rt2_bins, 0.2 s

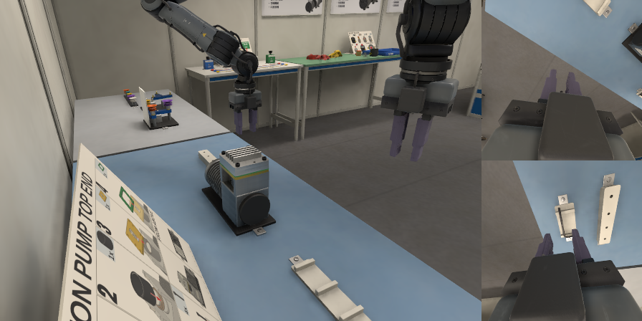R 129 -221 111, 0 0 -100, 92 -38 0, 40. L 301 296 222, 0 0 -100, 0 -100 0, 22. Base. Camera 854 408 434, -67 -61 -42, -66 75 -3

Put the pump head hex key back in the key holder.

0 128 128 151 128 128 128 120 128 128 128 128 128 128 194 128 128 128
